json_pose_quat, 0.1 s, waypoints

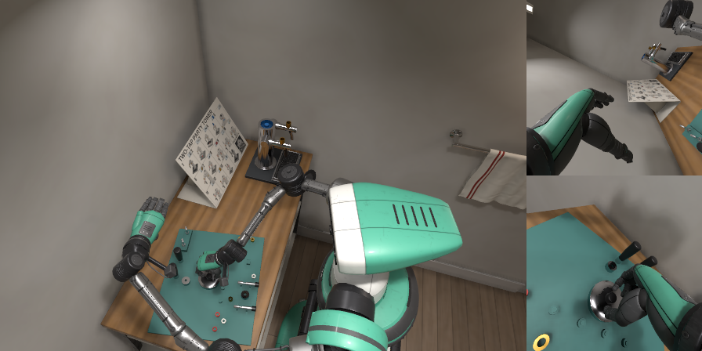R 516 5 818, 0 0 -100, 99 17 0, 20, tips 15 23 124, 15 72 125, 6 44 74, -10 40 66, -21 39 59. L 643 31 1162, 42 -50 -76, 14 86 -49, 96, tips 15 12 123, 21 -106 124, 4 -106 125, -13 -107 122, -28 -104 102. Base. Camera 169 501 2084, 18 -62 -76, -95 -30 2
{"right": {"position": [0.516, 0.005, 0.818], "rotation": [0.003, 0.646, 0.763, 0.000], "gripper": 0.020, "thumb": [0.015, 0.023, 0.124], "index": [0.015, 0.072, 0.125], "middle": [0.006, 0.044, 0.074], "ring": [-0.010, 0.040, 0.066], "little": [-0.021, 0.039, 0.059]}, "left": {"position": [0.643, 0.031, 1.162], "rotation": [0.224, 0.010, 0.938, -0.265], "gripper": 0.096, "thumb": [0.015, 0.012, 0.123], "index": [0.021, -0.106, 0.124], "middle": [0.004, -0.106, 0.125], "ring": [-0.013, -0.107, 0.122], "little": [-0.028, -0.104, 0.102]}, "base": [0.000, 0.000, 0.000]}

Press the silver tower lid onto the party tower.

{"right": {"position": [0.517, 0.003, 0.818], "gripper": 0.014, "thumb": [0.015, 0.027, 0.124], "index": [0.015, 0.068, 0.125], "middle": [0.006, 0.043, 0.073]}, "left": {"position": [0.642, 0.031, 1.162]}}
